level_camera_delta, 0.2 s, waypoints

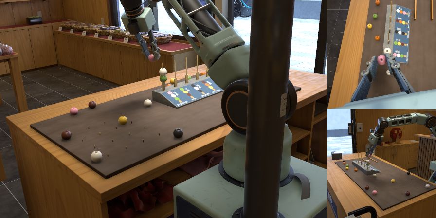R -57 267 1297, 23 88 42, 87 0 -49, 28. Base. Camera 468, -2 35 94, 100 5 0

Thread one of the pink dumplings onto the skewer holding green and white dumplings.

R529494515501506499494 B500500500
